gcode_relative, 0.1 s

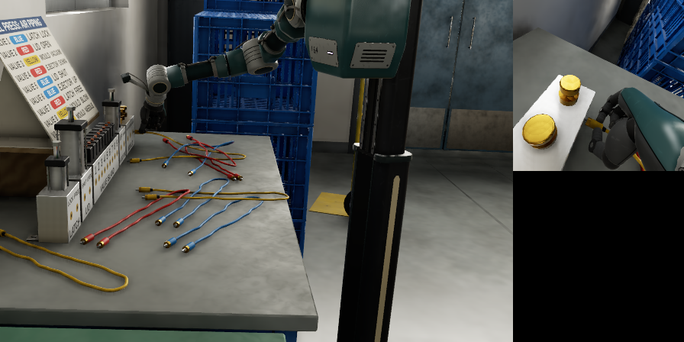R 386 -671 43, 29 0 -96, -34 -93 -10, 2, tips 18 34 107, 19 57 109, 7 46 62, -10 43 56, -22 42 51. Base. Camera 757 1226 492, -37 -89 -28, -93 37 5

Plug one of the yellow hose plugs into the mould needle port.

G91 G1 X0.0 Y0.0 Z0.0 A0.0 B0.1 C-0.1 S0.0
M100 (thumb) 0.3 2.5 -2.0
M100 (index) 0.5 -2.5 -2.5
